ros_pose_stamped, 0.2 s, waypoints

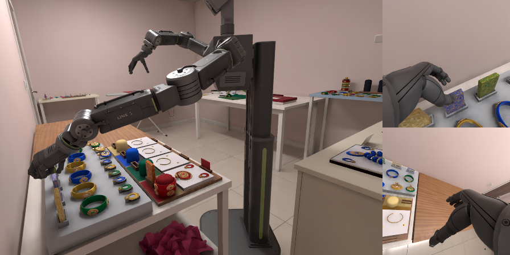R 531 -164 375, 0 0 -100, 100 0 0, 81, tips 13 -10 103, 18 89 104, 3 90 105, -11 90 102, -24 88 86. L 652 524 104, 32 -35 -88, -82 -57 -7, 29, tips 13 -18 104, 20 -59 105, 5 -61 105, -8 -34 55, -18 -32 50. Base. Camera 212 1087 378, 3 -96 -27, -100 -2 -5
right_pose: {position: {x: 0.5308, y: -0.1645, z: 0.3749}, orientation: {x: -0.708, y: -0.707, z: 0.001, w: 0.000}}
right_gripper: {position: 0.0806}
right_thumb: {thumb_x: 0.0125, thumb_y: -0.0103, thumb_z: 0.1033}
right_index: {index_x: 0.0178, index_y: 0.0890, index_z: 0.1043}
right_middle: {middle_x: 0.0033, middle_y: 0.0896, middle_z: 0.1053}
right_ring: {ring_x: -0.0106, ring_y: 0.0899, ring_z: 0.1022}
right_little: {little_x: -0.0237, little_y: 0.0878, little_z: 0.0858}
left_pose: {position: {x: 0.6518, y: 0.5242, z: 0.1035}, orientation: {x: 0.857, y: -0.455, z: 0.229, w: 0.080}}
left_gripper: {position: 0.0292}
left_thumb: {thumb_x: 0.0129, thumb_y: -0.0183, thumb_z: 0.1043}
left_index: {index_x: 0.0196, index_y: -0.0594, index_z: 0.1052}
left_middle: {middle_x: 0.0053, middle_y: -0.0609, middle_z: 0.1049}
left_ring: {ring_x: -0.0082, ring_y: -0.0335, ring_z: 0.0553}
left_little: {little_x: -0.0175, little_y: -0.0325, little_z: 0.0501}
base: {forward: 0.0000, left: 0.0000, turn_left: 0.000}

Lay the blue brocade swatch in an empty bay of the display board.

right_pose: {position: {x: 0.5308, y: -0.1645, z: 0.3748}, orientation: {x: -0.708, y: -0.707, z: 0.001, w: 0.000}}
left_pose: {position: {x: 0.6519, y: 0.5241, z: 0.1036}, orientation: {x: 0.857, y: -0.455, z: 0.229, w: 0.080}}
left_gripper: {position: 0.0309}
left_thumb: {thumb_x: 0.0129, thumb_y: -0.0172, thumb_z: 0.1042}
left_index: {index_x: 0.0196, index_y: -0.0610, index_z: 0.1051}
left_middle: {middle_x: 0.0053, middle_y: -0.0613, middle_z: 0.1058}
left_ring: {ring_x: -0.0082, ring_y: -0.0338, ring_z: 0.0562}
left_little: {little_x: -0.0181, little_y: -0.0325, little_z: 0.0503}
base: {forward: 0.0001, left: 0.0002, turn_left: -0.001}
